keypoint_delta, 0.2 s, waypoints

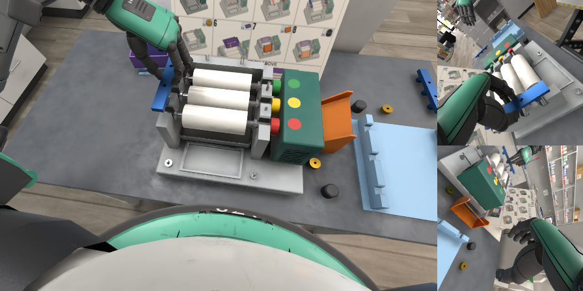R 459 237 230, 1 86 51, -95 -15 28, 67, tips 15 6 125, 21 87 126, 4 88 126, -13 88 122, -27 88 109. L -104 287 283, 0 100 2, -99 0 16, 17, tips 15 -30 124, 24 -62 125, 6 -62 125, -10 -42 56, -22 -42 51. Base. Head 9 60. Camera 1298, -1 91 41, 100 2 0

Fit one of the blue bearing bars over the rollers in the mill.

R500500500496499501504501498t500500500i500500500m500500500r500500500l500501500 L500501500515501498486501502t502479493i499510497m500510497r500500500l501501501 B500500500
